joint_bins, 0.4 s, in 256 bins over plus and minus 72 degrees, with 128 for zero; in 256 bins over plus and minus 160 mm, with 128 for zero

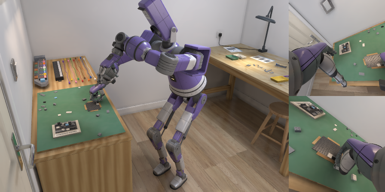R joints 76 53 -55 122 29 -93 78, 509 -226 17, 2 0 -100, 92 -40 1, 0, tips 17 40 106, 19 51 107, 6 43 70, -10 40 62. L joints 132 16 -78 99 66 -98 79, 532 -38 251, 0 0 -100, -100 0 0, 96, tips 15 12 123, 21 -106 124, 4 -106 125, -13 -107 122. Torso joints 364. Base. Camera 1205 1005 766, -60 -66 -46, -74 67 0

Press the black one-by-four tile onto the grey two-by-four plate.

125 127 127 126 125 131 129 0 129 132 126 129 124 125 128 129 127 128 129 128 128 128 128 127 128 128 128 255 128 128 128 128 128 128 128 128 128 128 128 128 128 128 128 128
